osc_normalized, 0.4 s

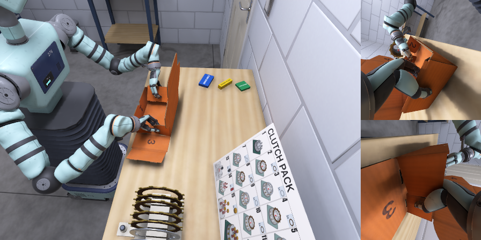R 543 -128 36, 73 -6 -68, 9 100 1, 0, tips 10 34 103, 18 44 106, 7 43 105. L 523 84 54, 36 -10 -93, 11 99 -6, 39, tips 13 -16 104, 17 -68 105, 3 -66 105. Base. Camera 691 -652 745, -6 63 -77, 100 7 -1

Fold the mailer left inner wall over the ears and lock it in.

[-0.002, -0.002, 0.001, 0.000, 0.000, 0.000, 1.00, 0.000, 0.000, 0.000, 0.000, 0.000, 0.000, 0.000, 0.000, 0.000, -0.001, 0.052, -0.065, 0.049, -0.125, 0.024, 0.33, 0.000, 0.000, 0.000, 0.000, 0.000, 0.000, 0.000, 0.000, 0.000, 0.000, 0.000, 0.000]
